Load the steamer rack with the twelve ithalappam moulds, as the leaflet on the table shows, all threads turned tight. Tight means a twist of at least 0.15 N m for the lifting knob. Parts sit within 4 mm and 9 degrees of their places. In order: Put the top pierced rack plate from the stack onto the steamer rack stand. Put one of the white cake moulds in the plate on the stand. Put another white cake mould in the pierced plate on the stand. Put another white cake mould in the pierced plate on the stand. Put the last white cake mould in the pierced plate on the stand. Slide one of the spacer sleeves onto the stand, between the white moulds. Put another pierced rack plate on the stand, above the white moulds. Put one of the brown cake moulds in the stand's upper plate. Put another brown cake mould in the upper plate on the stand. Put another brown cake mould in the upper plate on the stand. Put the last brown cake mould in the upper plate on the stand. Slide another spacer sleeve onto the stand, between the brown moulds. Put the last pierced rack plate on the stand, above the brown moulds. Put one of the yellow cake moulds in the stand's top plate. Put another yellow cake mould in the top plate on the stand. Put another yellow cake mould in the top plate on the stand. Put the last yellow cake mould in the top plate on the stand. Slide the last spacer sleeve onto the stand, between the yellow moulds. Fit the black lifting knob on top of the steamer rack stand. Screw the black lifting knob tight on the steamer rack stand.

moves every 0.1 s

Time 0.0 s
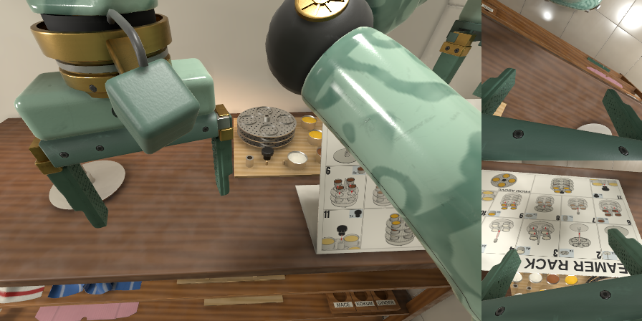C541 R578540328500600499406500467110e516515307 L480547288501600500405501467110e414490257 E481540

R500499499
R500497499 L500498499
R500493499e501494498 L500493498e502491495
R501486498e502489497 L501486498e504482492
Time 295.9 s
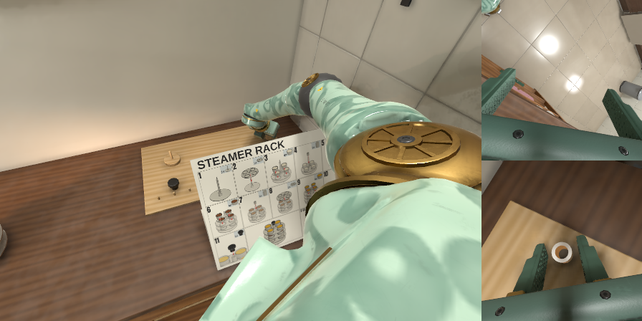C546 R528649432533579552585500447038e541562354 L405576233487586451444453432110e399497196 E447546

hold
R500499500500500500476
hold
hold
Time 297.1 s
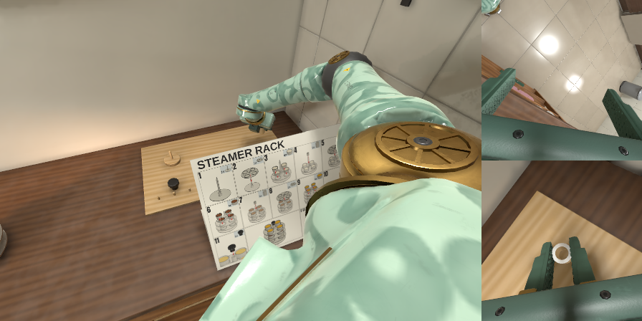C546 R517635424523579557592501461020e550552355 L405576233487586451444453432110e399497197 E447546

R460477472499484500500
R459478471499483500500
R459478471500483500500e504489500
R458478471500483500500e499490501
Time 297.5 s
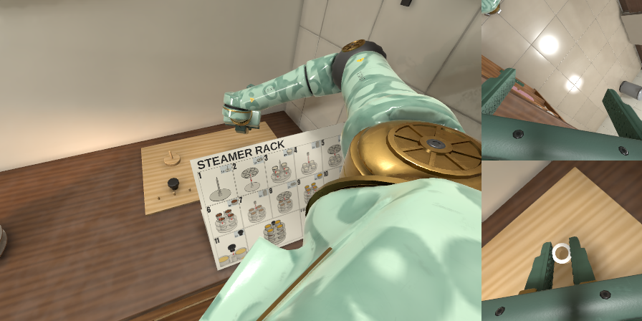C546 R500625412509579561599501484020e554547355 L405576233487586451444453432110e399497197 E447546

R458479470499483500500
R458479470499482500500
R459479470500482500500
R458478471500483500500
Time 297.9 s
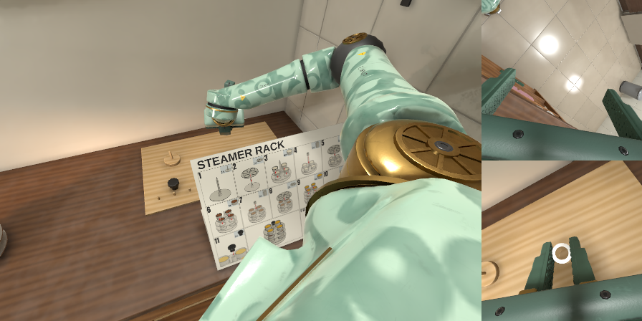C546 R485618401496579561600500507020e553544355 L405576233487586451444453432110e399497197 E447546

R458478471500483501500
R459479470500483501500e486491503
R459478470500483500500
R459478470500483500500
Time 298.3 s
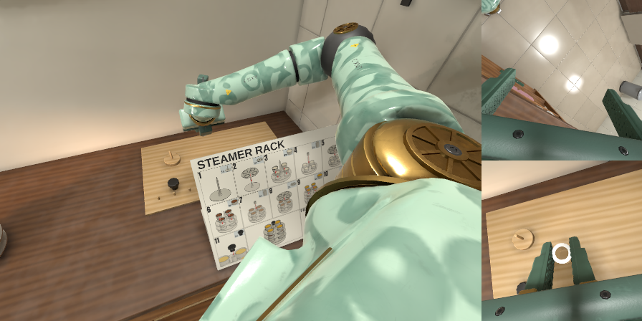C546 R466607387479579558594500534020e547541356 L405576233487586451444453432110e399497197 E447546

R459479470499483500500
R462480472499484500500
R466481475500485501500
R472484479500488501500
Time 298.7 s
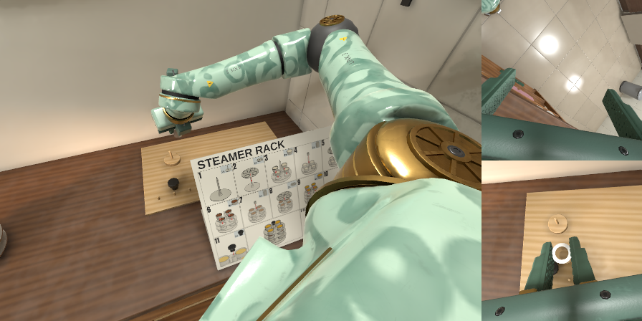C546 R450599376466579552584501554020e540538357 L405576233487586451444453432110e399497197 E447546

R479489484500491500500
R487493491500494500500
R495497496
Re500496500
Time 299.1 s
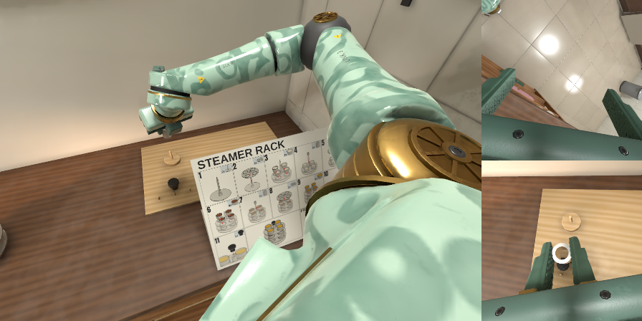C546 R446597372463579549580501560020e536537357 L405576233487586451444453432110e399497197 E447546

R501499500
hold
hold
B501501501
B505506505
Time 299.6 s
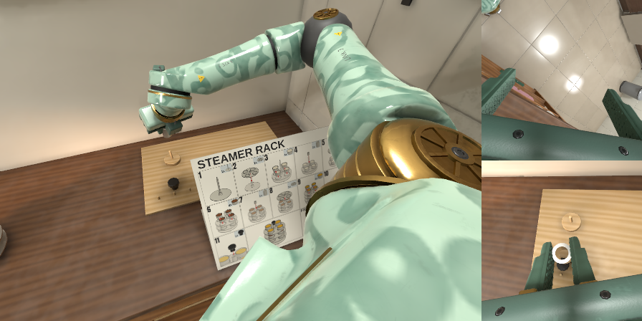C546 R446596372462579549580501560020e536536357 L405575233487586451444453432110e399497196 E447546

B509512511
B514518517
B518523522
B522528526
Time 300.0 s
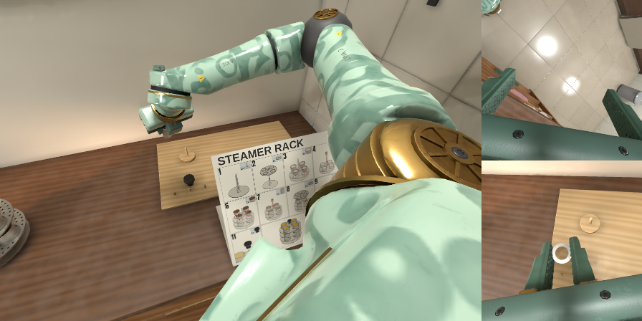C546 R446596372462579549580501560020e533536357 L405575233487586451444453432110e398497195 E447546

B524531528
B525532529
B525532530
B524531529
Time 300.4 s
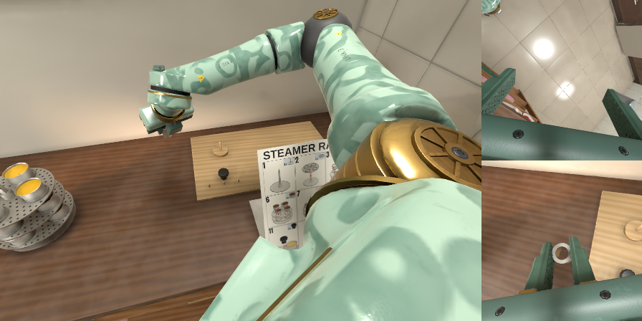C546 R446597372463579549580501560020e533536357 L405575233487586451444453432110e398497195 E447546

B522529526
B519524522
B515519517
B510513512
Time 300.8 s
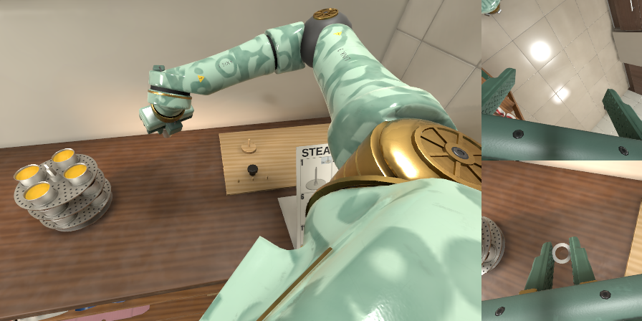C546 R446596372463579549580501559020e537536357 L405576233487586451444453432110e400497197 E447546

B505506506
B503503503
B505504505
B510507509
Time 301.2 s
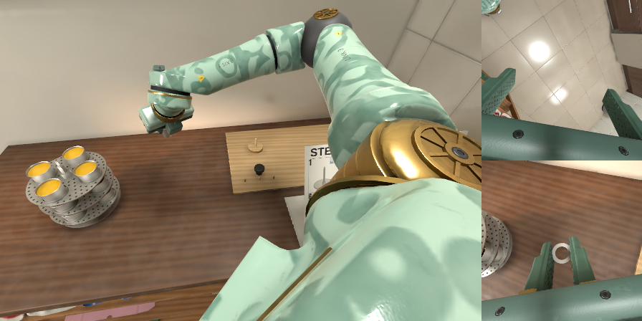C546 R446596372462579549580501560020e535536357 L405575233487586451444453432110e398497196 E447546

B514511513
B518515517
B521517520
B524519523
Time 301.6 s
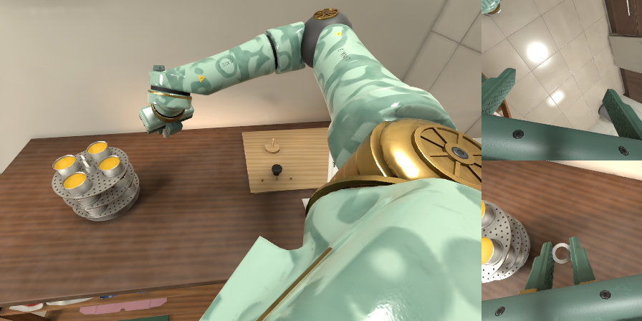C546 R446596372463579549580501560020e534536357 L405575233487586451444453432110e398497196 E447546

B525520524
B526521525
B527522525
R500499499 B526521525
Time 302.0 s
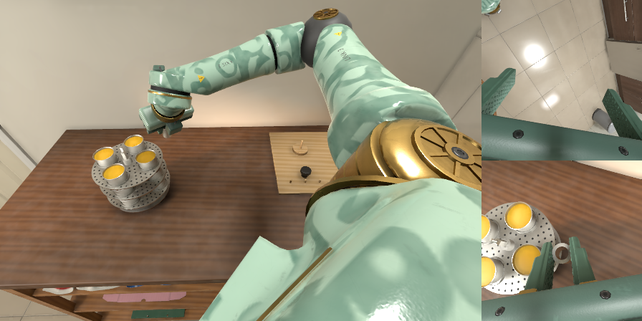C546 R446597372463579549580501560020e533536357 L405575233487586451444453432110e398497195 E447546

B524520524
B522518521
B519515518
B516512514
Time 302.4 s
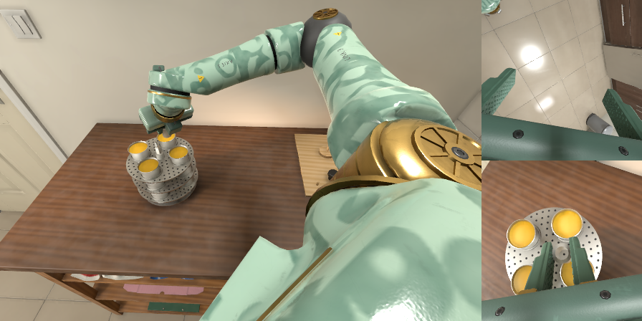C546 R446597372463579549580501559020e536536357 L405576233487586451444453432110e400497196 E447546

B512509511
B507505506
hold
hold
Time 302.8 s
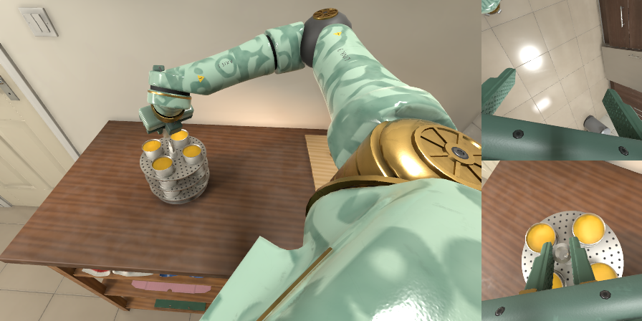C546 R446597372463579549580501559020e536536357 L405576233487586451444453432110e400497196 E447546

hold
hold
hold
R500505499
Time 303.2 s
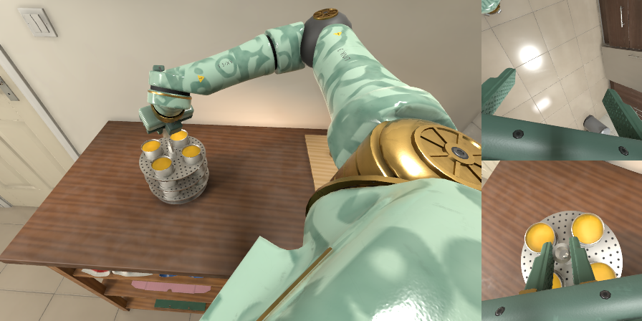C546 R446597372463579549580501560020e536536357 L405575233487586451444453432110e400497196 E447546

R500511499
R500515499
R499515499
R500514499
